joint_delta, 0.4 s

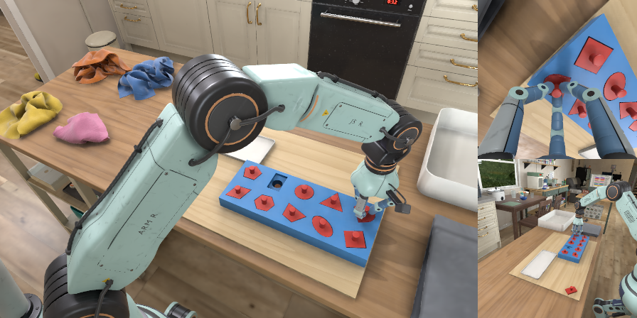R joints 36 32 82 8 57 -148, 441 -331 866, -1 0 -100, -31 95 0, 9, tips 0 -14 146, 10 6 147, -10 5 147. Torso joints 172. Base. Camera -78 -353 1526, 57 40 -71, 50 -86 -8

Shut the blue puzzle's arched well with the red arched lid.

R499504503501493500491t500504498i496498498m504498498 B500500500
